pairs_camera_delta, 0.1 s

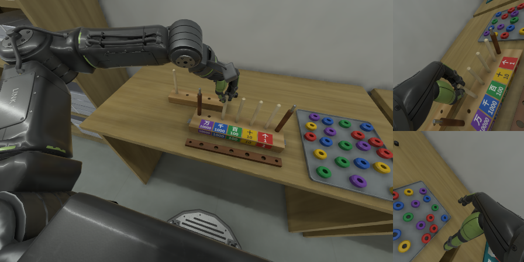R 627 -85 334, 0 61 79, -6 -79 61, 96, tips 15 -12 123, 23 106 124, 6 106 125, -10 40 66, -21 39 60. L 95 -108 455, 13 57 81, -77 57 -27, 1, tips 15 -38 124, 24 -56 126, 6 -50 125, -10 -43 56, -22 -42 51. Base. Camera 1223, 0 -62 -78

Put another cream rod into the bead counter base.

R: position x=-2 y=+1 z=+1 grip=-1 thumb thumb_x=+0 thumb_y=+5 thumb_z=+1 index index_x=+0 index_y=-7 index_z=+1 middle middle_x=+0 middle_y=-6 middle_z=+0 ring ring_x=+0 ring_y=+0 ring_z=+1 little little_x=+0 little_y=+0 little_z=+0 | L: position x=+0 y=+0 z=+0 grip=-1 thumb thumb_x=+1 thumb_y=-8 thumb_z=-2 index index_x=-2 index_y=+8 index_z=-3 middle middle_x=+0 middle_y=-1 middle_z=+1 ring ring_x=+0 ring_y=+0 ring_z=+0 little little_x=+0 little_y=+0 little_z=+1 | base forward=+0 left=+0 turn_left=+0.0
